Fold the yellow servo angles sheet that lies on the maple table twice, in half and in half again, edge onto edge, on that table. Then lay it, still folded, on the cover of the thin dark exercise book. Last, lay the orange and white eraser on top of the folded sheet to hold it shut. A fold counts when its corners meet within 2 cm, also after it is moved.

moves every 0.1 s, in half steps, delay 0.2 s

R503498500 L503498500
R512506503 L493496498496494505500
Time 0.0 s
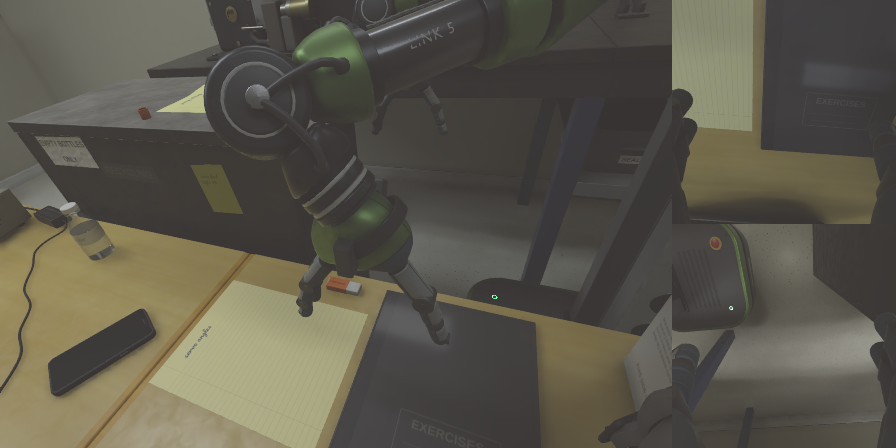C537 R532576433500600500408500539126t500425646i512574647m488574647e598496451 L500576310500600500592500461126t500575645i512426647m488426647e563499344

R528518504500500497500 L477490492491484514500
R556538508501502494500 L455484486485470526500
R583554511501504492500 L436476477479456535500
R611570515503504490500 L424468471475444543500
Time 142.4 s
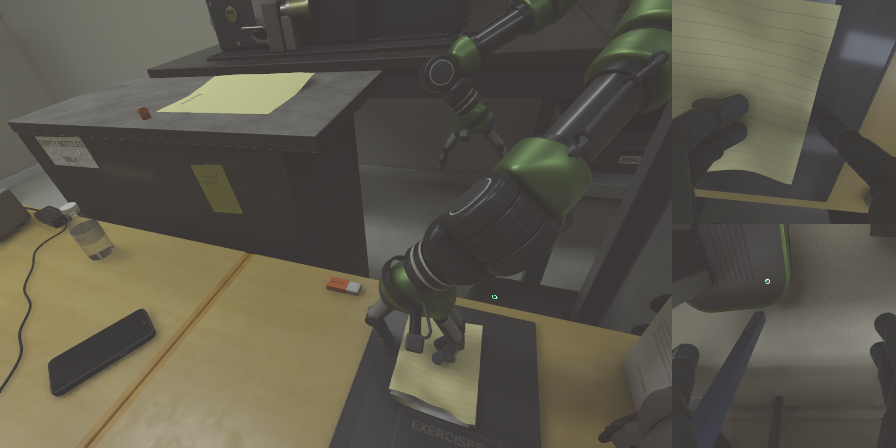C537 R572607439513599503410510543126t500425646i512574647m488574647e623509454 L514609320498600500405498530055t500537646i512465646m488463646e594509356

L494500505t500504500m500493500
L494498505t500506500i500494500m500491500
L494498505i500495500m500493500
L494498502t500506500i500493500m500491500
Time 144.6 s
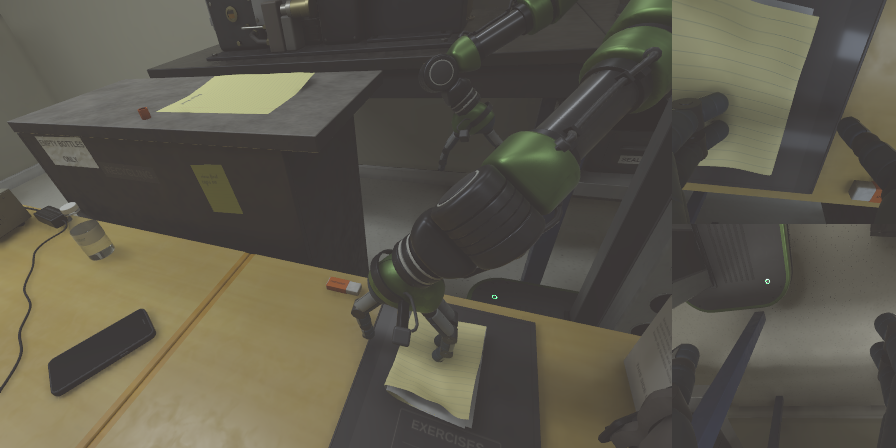C537 R572607439513599503410510543126t500425646i512574647m488574647e623509454 L511606321495600501405495530078t500548646i512453646m488452647e594509356

L515482497504500512500t500495500i500505500m500508500
L515486497t500495500i500505500m500505500
L515490497502500506500t500492500i500509500m500509500
L514492495502500506500t500498500i500502500m500501500
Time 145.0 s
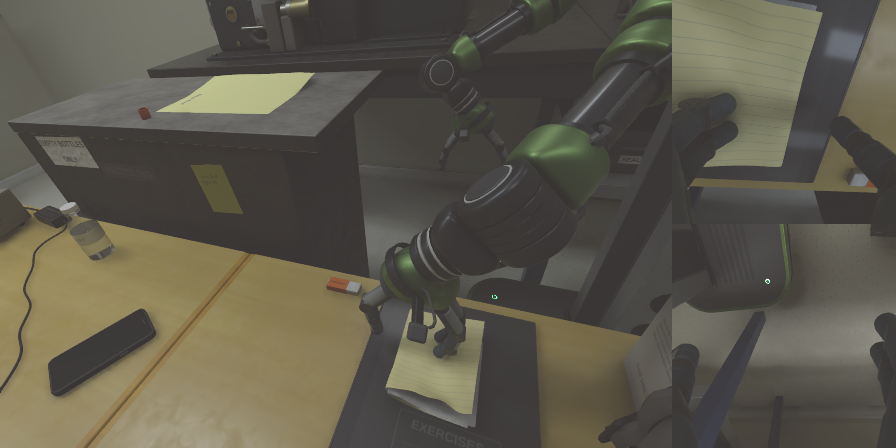C537 R572607439513599503410510543126t500425646i512574647m488574647e623509454 L514603321489599503405488530066t500542646i512458646m488460647e597509359

L515496497502500506500t500494499i500505500m500504500
L515500497502500506500t500495500i500505500m500505500
L515502497502500506500t500491500i500509500m500509500
L513504498t500489500i500512500m500511500
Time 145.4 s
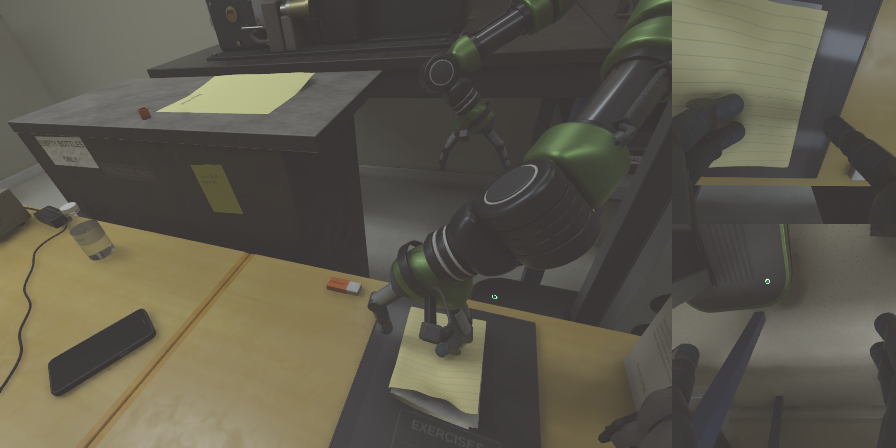C537 R572607439513599503410510543126t500425646i512574647m488574647e623509454 L515602320486599505406485530055t500536645i512464646m488464647e598509361

L512504496501500504500t500497500i500503500m500503500
L510510497t500498500i500502500m500503500
L509514498500500500500t500495500i500505500m500505500
L506518498498500494500t500495500i500505500
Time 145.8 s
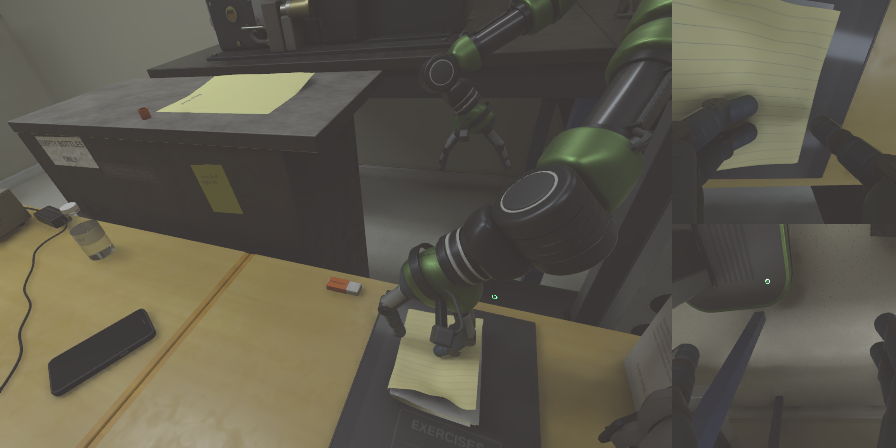C537 R572607439513599503410510543126t500425646i512574647m488574647e623509454 L517603320483598505406482530040t500529645i512471647m488472647e599509362

L502518499496500491500t500495500i500505500
L500518500494500485500
L498516501494500482500t500499500
L497514502495500479500
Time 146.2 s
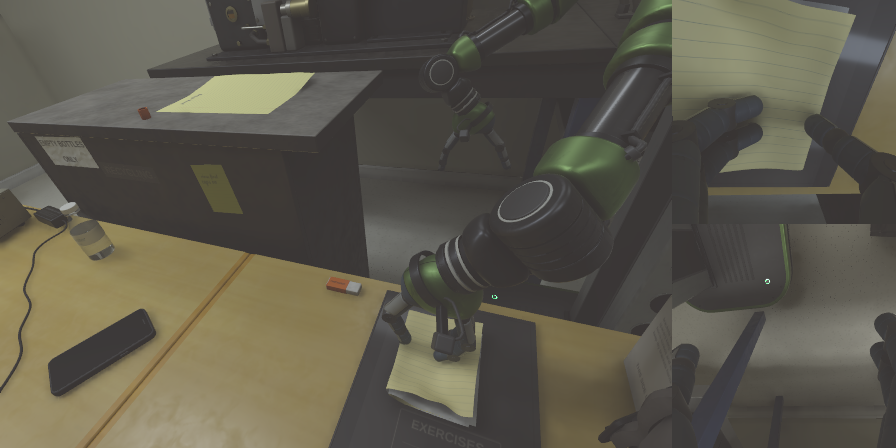C537 R572607439513599503410510543126t500425646i512574647m488574647e623509454 L518607319488599504405487530030t500524645i512477646m488477647e597509360

L497510502495500479500t500501500
L498508501494500482500
L498504501494500485500
hold
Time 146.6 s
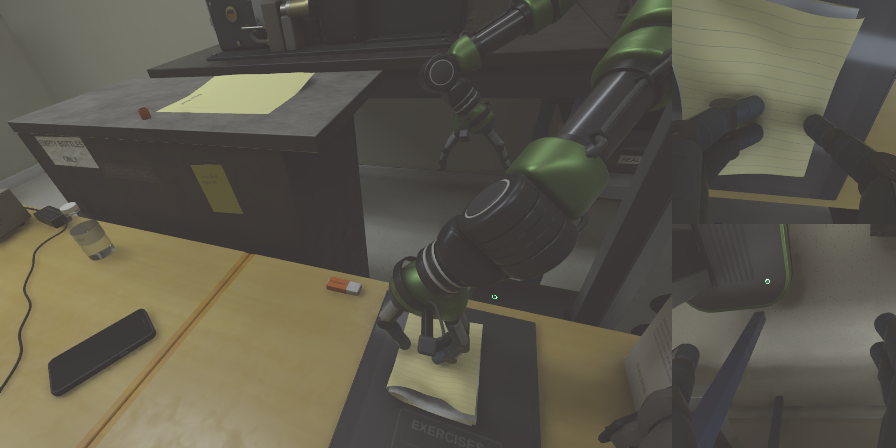C537 R572607439513599503410510543126t500425646i512574647m488574647e623509454 L517609319499600500405499530029t500524645i512477646m488477647e595509357

hold
L503502500
hold
hold
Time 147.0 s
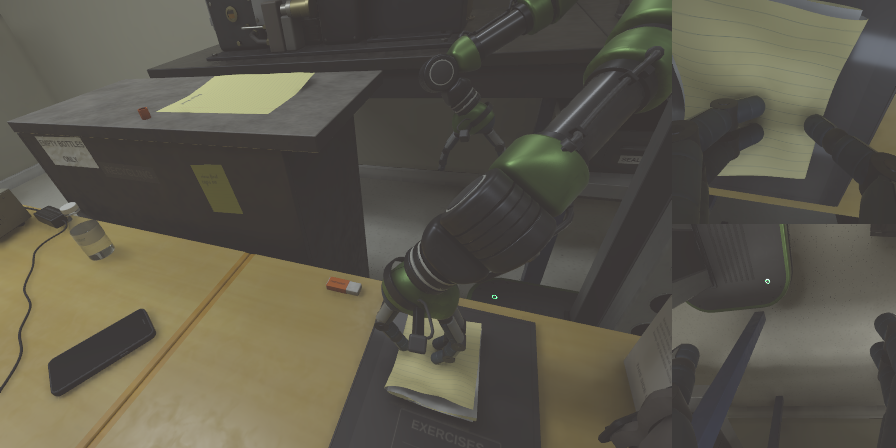C537 R572607439513599503410510543126t500425646i512574647m488574647e623509454 L517609319504600498405504530029t500524645i512478646m488478647e594509356

hold
Li500499501
hold
hold
hold
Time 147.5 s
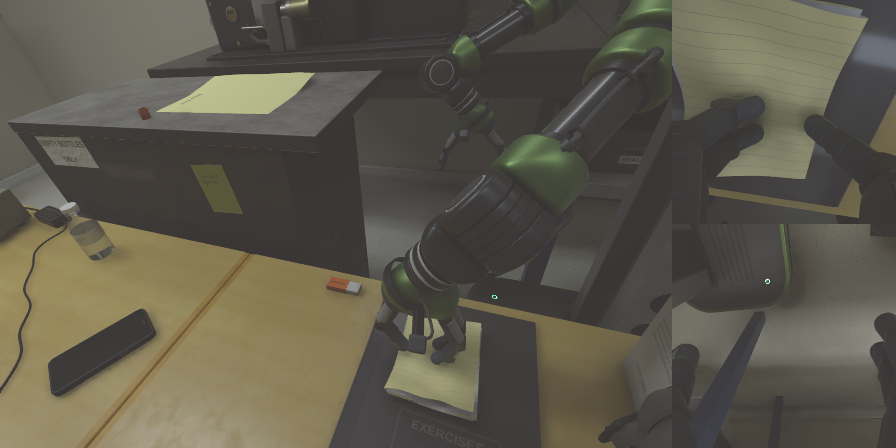C537 R572607439513599503410510543126t500425646i512574647m488574647e623509454 L517609319504600498405504530029t500524645i512478647m488478647e594509356

hold
Li500499500
L503494500
L504480502t500500501
L503466500t500503501i500496500m500496500
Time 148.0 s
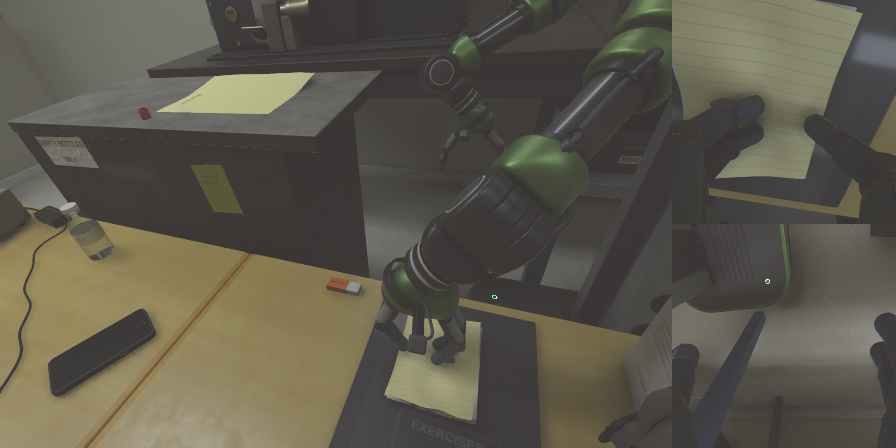C537 R572607439513599503410510543126t500425646i512574647m488574647e623509454 L517609319504600498405504530029t500524645i512477647m488478647e594509356

L501462502i500497500m500497500
L500464500t500506500i500495500m500494500
L501468502500502500500
L498470501501502502500t500505500i500496500m500495500
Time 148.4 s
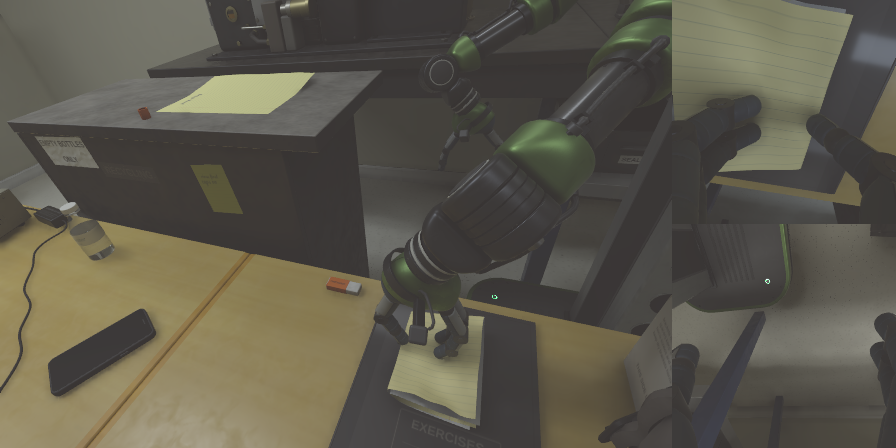C537 R572607439513599503410510543126t500425646i512574647m488574647e623509454 L517604320504600498405504530036t500527646i512474647m488474647e596509358

L498472501t500505500i500495500m500495500
L498472501501502502500i500495500m500495500
L498472501501502502500t500506500i500493500m500494500
L498470501501502502500
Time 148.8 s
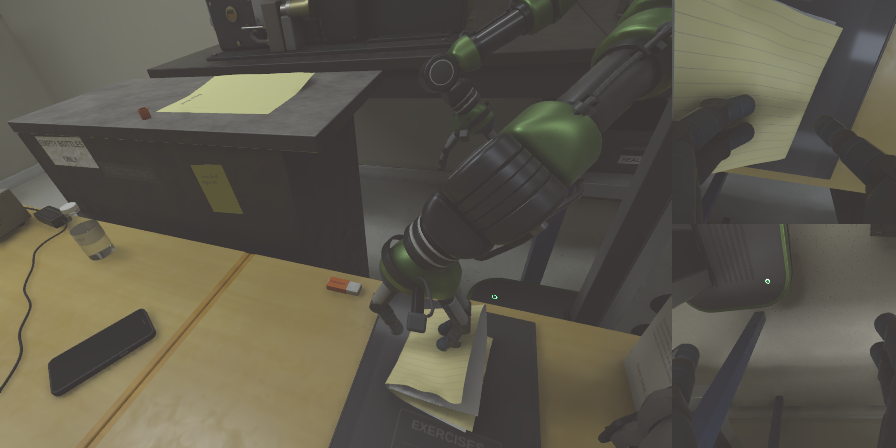C537 R572607439513599503410510543126t500425646i512574647m488574647e623509454 L516599320503600499405503531047t500533646i512469647m488469647e598509359

L500472503501502502500t500507500i500493500m500493500
L500472503501504502500
L500474503t500507500i500493500m500492500
L497474502500502503500m500495500
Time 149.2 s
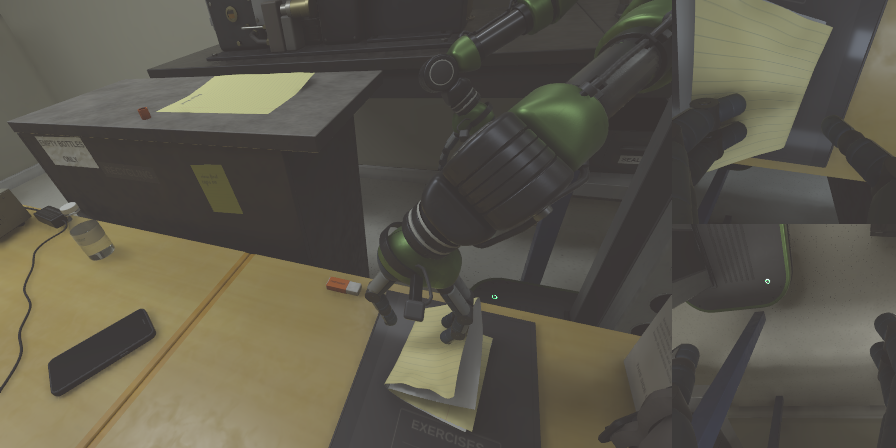C537 R572607439513599503410510543126t500425646i512574647m488574647e623509454 L516594320502600499406502533060t500539646i512462647m488462647e599509360

L496476505500502503500t500507500i500493500m500493500
L495478506i500494500m500494500
L494482509501502502500t500507500i500493500m500493500
L489482513501502502500t500505499
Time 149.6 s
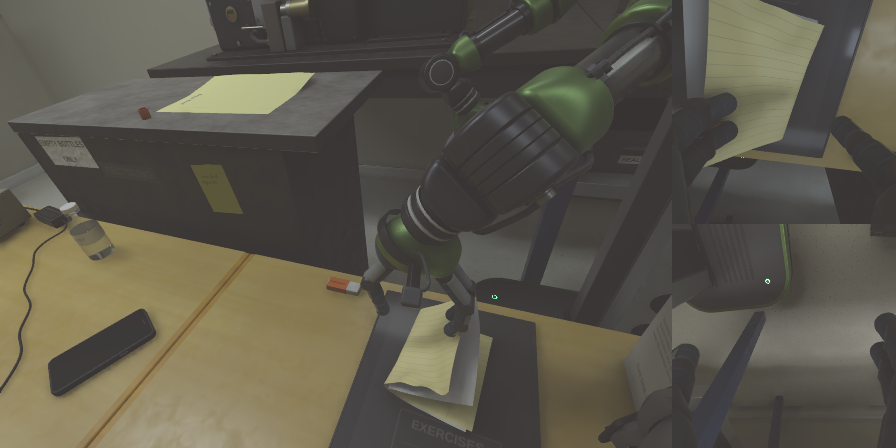C537 R572607439513599503410510543126t500425646i512574647m488574647e623509454 L515591321501600499406501534074t500546646i512455647m488455647e600509360

L480484527501502502500
L466488545
L448498571501504502500m500499500
L434506589
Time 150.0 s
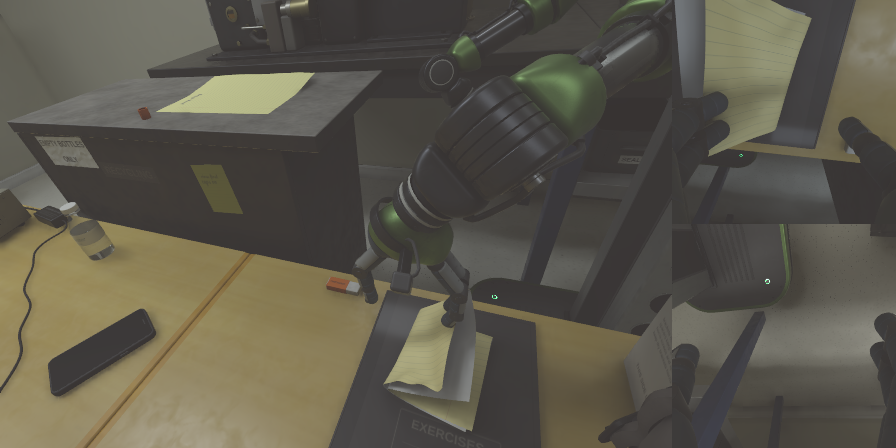C537 R572607439513599503410510543126t500425646i512574647m488574647e623509454 L512588325500600500406500535083t500551645i512451647m488451647e600509359

L424514603500504500500
L422516607
L422520607501504502500
L431526595
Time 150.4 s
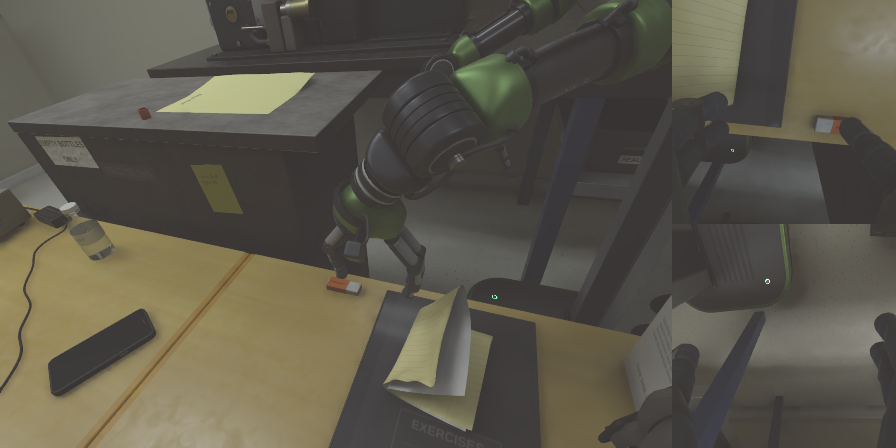C537 R572607439513599503410510543126t500425646i512574647m488574647e623509454 L500590340501600499407501537084t500551645i512451647m488450647e596509355

L451542571
L470554544
L487560522
L496552508
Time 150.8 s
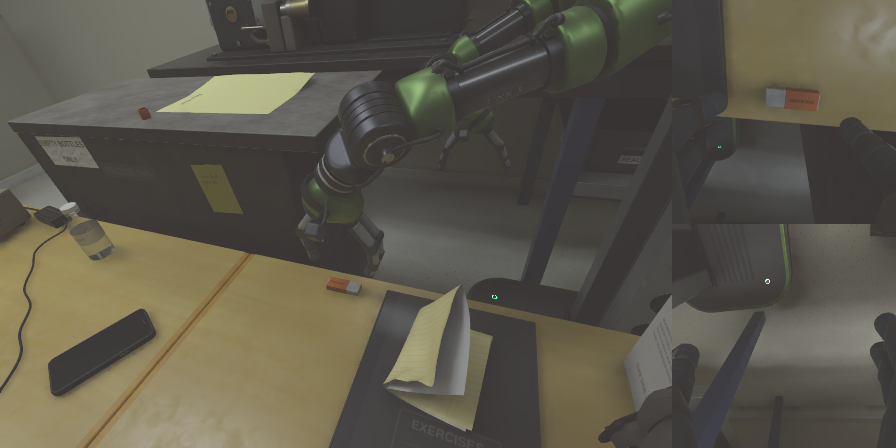C537 R572607439513599503410510543126t500425646i512574647m488574647e623509454 L490596353500600500408500538084t500551645i512451647m488450647e587509353

L501534502
hold
hold
hold
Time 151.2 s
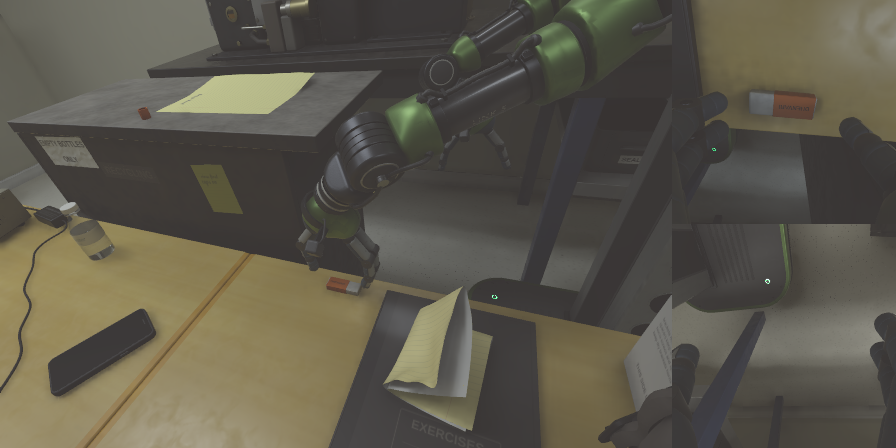C537 R572607439513599503410510543126t500425646i512574647m488574647e623509454 L489603354500600500408500538084t500551645i512451647m488450647e583509353

L503498500
Lt500498500i500501499m500502499
L504510502t500496501i500501500m500502500
L506524501t500498501m500501500
L508536501t500498500i500501500m500502500
L508538501t500495500i500504500m500505500
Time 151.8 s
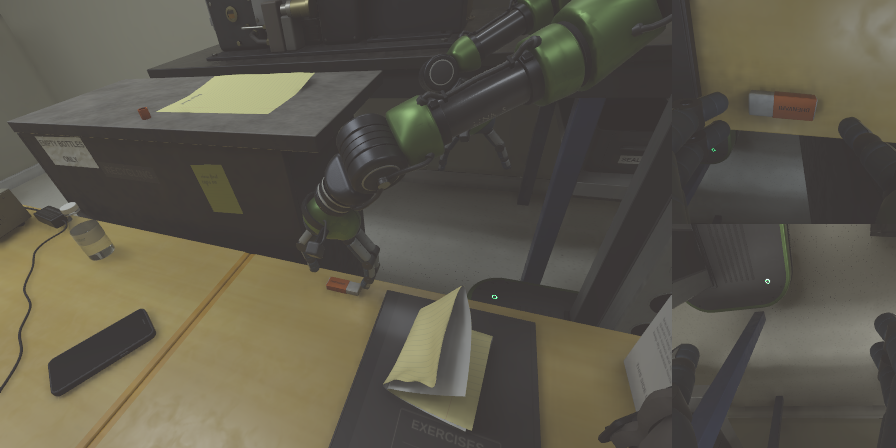C537 R572607439513599503410510543126t500425646i512574647m488574647e623509454 L489604354500600500408500538080t500549646i512451647m488452647e582509353

L507530500t500500499i500500499m500501500
Lt500495500i500504500m500504500
Lt500501500i500501500m500499500
L503500500i500501500
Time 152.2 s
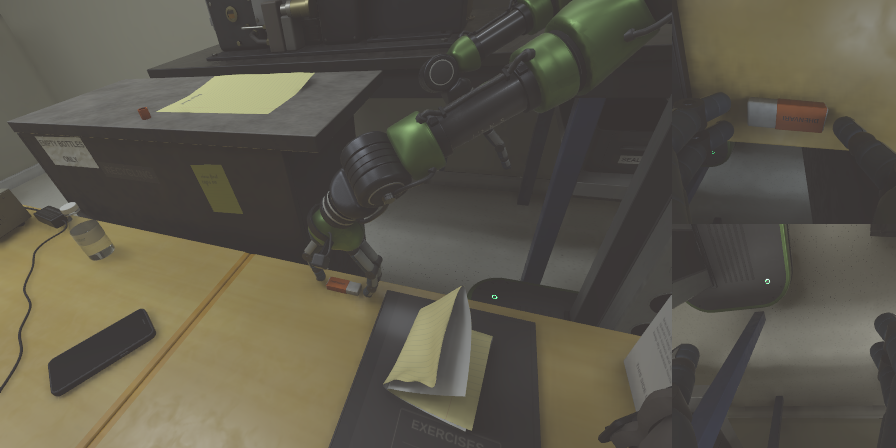C537 R572607439513599503410510543126t500425646i512574647m488574647e623509454 L490610354500600500408500538076t500546646i512453647m488454647e580509353

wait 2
Lt500493500i500507500m500507500
Lt500488500i500512500m500512500
Li500512500m500512500
Lt500499500i500501500m500501500
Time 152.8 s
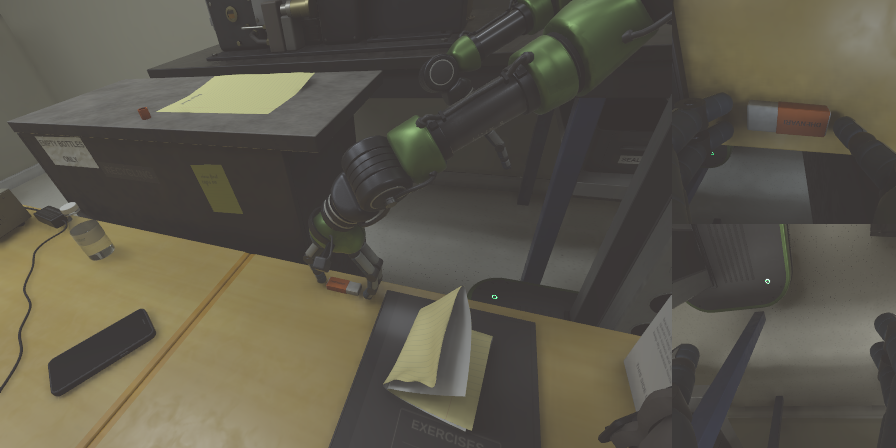C537 R572607439513599503410510543126t500425646i512574647m488574647e623509454 L491611354500600500408500538070t500544646i512457647m488457647e580509352

Lt500497499i500502499m500501499
Lt500494498i500504499m500503499
Lt500493499
Lt500493499i500506500m500506500
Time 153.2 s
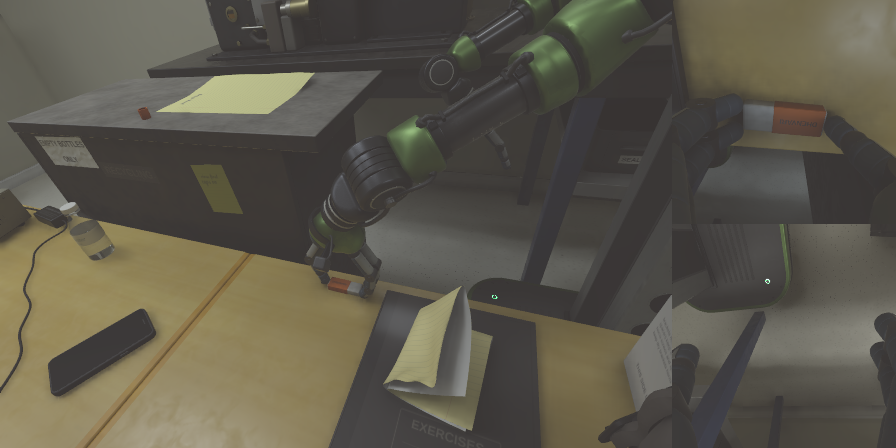C537 R572607439513599503410510543126t500425646i512574647m488574647e623509454 L490611354500600500408500538059t500538645i512462646m488462646e580509352

hold
hold
L503482500500502500500
L503462498500504500500
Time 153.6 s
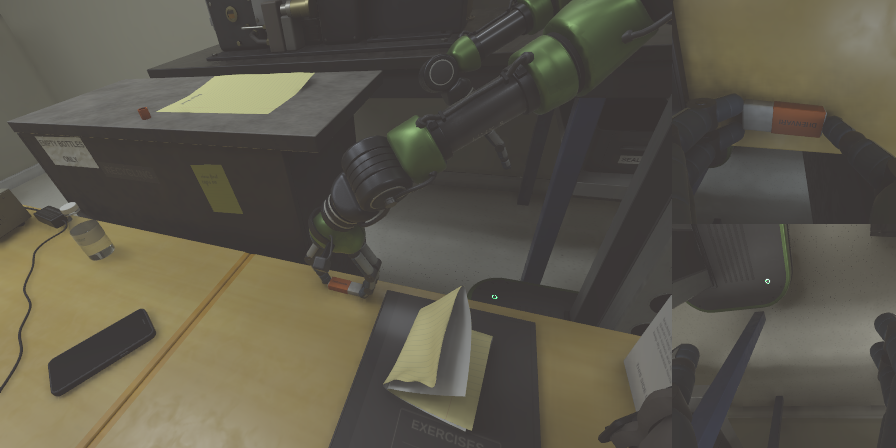C537 R572607439513599503410510543126t500425646i512574647m488574647e623509454 L491611354500600500408500538058t500537645i512463647m488463647e580509352

L508434487500512500500
L512412476500520500500
L519400466500528500500
L524400458500532500500
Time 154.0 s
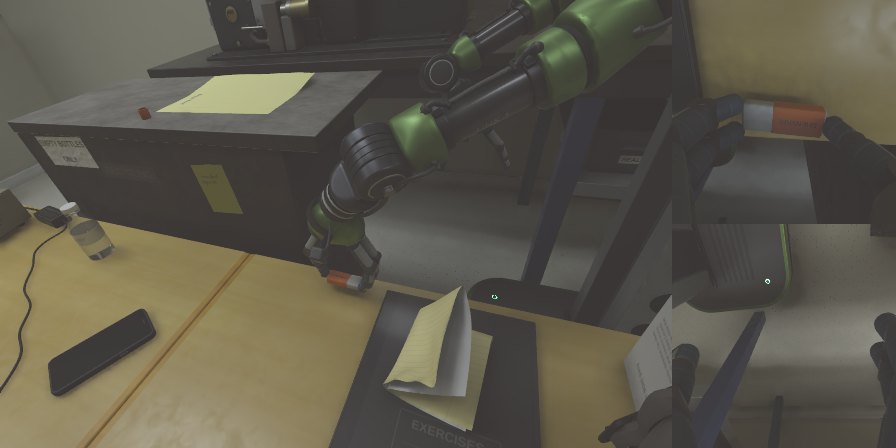C537 R572607439513599503410510543126t500425646i512574647m488574647e623509454 L491602353500600500410500543058t500537645i512463647m488463647e585509353

L528422457500538500500
L531448457500542500500
L535472457500546500500
L540484456500548500500
